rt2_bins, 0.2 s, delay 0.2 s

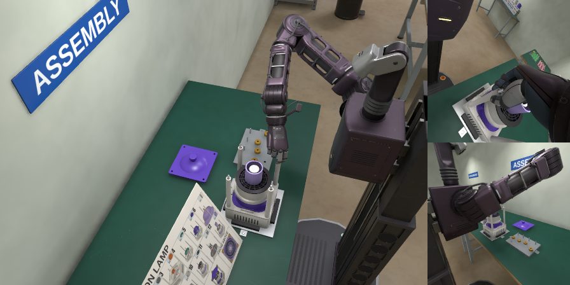R 279 60 229, 0 0 -100, -37 93 0, 8, tips 12 28 104, 20 49 105, 4 50 105, -9 36 47, -18 35 43. Base. Camera 217 812 1124, 24 -62 -74, -95 -32 -3

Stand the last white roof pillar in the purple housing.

0 128 128 128 128 128 128 183 128 122 128 128 134 128 128 134 128 128 128 129 128 128 129 128 128 128
